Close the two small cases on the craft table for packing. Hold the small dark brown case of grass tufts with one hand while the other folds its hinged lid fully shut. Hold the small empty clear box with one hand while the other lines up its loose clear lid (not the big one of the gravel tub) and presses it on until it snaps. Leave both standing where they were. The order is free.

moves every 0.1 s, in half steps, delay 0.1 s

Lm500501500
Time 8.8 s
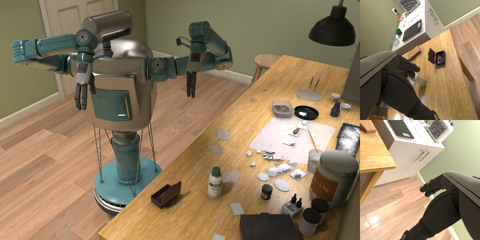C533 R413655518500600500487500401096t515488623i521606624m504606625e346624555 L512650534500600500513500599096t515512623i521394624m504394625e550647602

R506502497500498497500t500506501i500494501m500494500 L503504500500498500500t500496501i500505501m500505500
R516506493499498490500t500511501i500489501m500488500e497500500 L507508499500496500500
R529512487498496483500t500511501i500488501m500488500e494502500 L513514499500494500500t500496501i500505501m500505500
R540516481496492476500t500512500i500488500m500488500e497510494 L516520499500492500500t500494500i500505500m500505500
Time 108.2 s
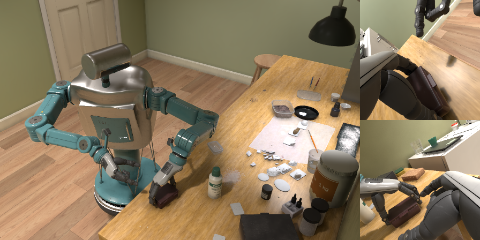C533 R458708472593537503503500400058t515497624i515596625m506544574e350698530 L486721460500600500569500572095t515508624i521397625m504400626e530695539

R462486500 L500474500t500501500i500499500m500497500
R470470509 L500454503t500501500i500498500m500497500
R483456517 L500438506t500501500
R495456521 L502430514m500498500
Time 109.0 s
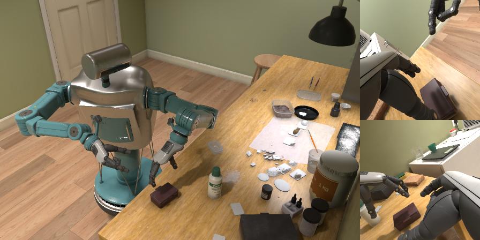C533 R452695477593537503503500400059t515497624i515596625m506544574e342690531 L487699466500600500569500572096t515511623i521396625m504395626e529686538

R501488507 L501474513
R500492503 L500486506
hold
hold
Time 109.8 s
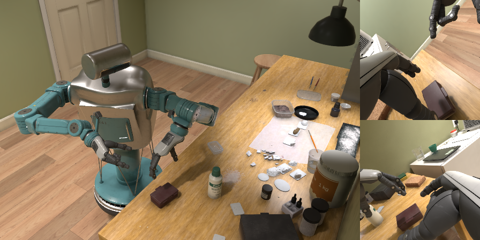C533 R452693478593537503503500400059t515497624i515596625m506544574e342689531 L487695468500600500570500572096t515511623i521396625m504395626e529685538

hold
hold
hold
hold
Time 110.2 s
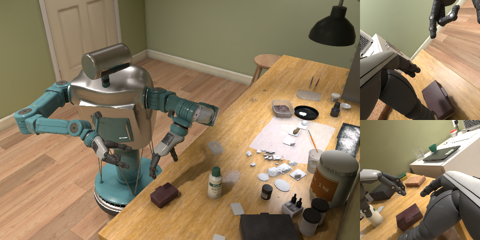C533 R452693478593537503503500400059t515497624i515596625m506544574e342689531 L487695468500600500570500572096t515511623i521396625m504395626e529685538

done
